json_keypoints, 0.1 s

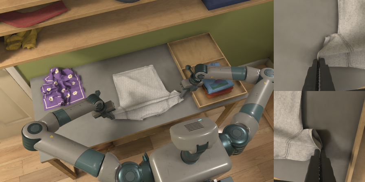R 495 -234 829, 0 28 -96, 1 -96 -28, 3. L 495 231 830, 0 -28 -96, 1 -96 28, 4. Base. Camera -108 260 2191, 47 -15 -87, -31 -95 -1
{"right": {"points": [494.4, -267.0, 944.2, 494.5, -222.8, 832.1, 494.8, -244.5, 825.8]}, "left": {"points": [494.9, 264.4, 944.8, 494.7, 219.4, 832.9, 494.5, 242.8, 826.1]}, "base": [0.0, 0.0, 0.000]}

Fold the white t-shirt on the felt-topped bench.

{"right": {"points": [493.9, -264.9, 944.1, 493.2, -222.8, 831.3, 494.4, -242.0, 825.9]}, "left": {"points": [495.2, 261.8, 944.4, 493.0, 217.7, 832.1, 493.6, 242.4, 825.3]}, "base": [0.2, 0.0, 0.000]}
